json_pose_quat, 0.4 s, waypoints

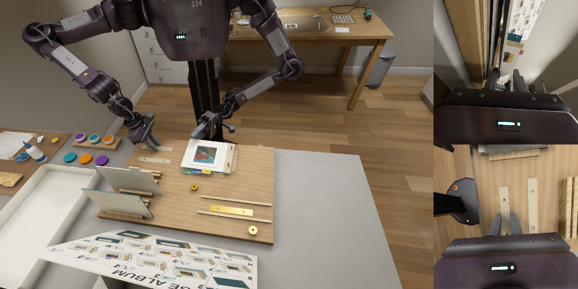R 390 -185 37, 7 34 -94, 98 -20 0, 19. L 391 -27 64, 80 -59 6, 2 13 99, 33. Base. Camera 984 96 663, -68 -4 -73, 2 100 -8
{"right": {"position": [0.390, -0.185, 0.037], "rotation": [0.110, -0.764, -0.621, -0.136], "gripper": 0.019}, "left": {"position": [0.391, -0.027, 0.064], "rotation": [0.669, 0.592, 0.345, 0.287], "gripper": 0.033}, "base": [0.000, 0.000, 0.000]}

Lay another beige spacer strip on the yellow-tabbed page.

{"right": {"rotation": [0.113, -0.763, -0.623, -0.131], "gripper": 0.000}, "left": {"position": [0.388, -0.033, 0.063], "rotation": [0.667, 0.594, 0.347, 0.286]}}
